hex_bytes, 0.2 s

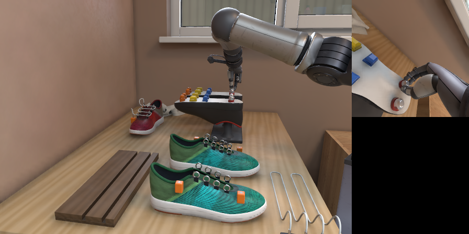R 237 212 1210, 0 100 0, 40 0 92, 11, tips 13 28 104, 20 51 106, 5 51 104, -9 34 53. Base. Camera 382, 0 27 96, 100 0 0

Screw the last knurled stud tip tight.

7FB7FF7F7811804841FFF800800800800800800800800800800800800800800800
